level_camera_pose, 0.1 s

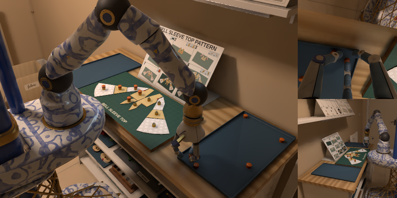R 138 661 649, 0 100 -1, -35 1 94, 29, tips 0 -22 147, 19 11 147, -19 11 147. Base. Camera 693, 0 55 83, 100 0 0
R535665412500600499465501594029t500500500i500500500m500500500 B500500500

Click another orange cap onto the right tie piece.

R536663413500600499465501594030m499500501
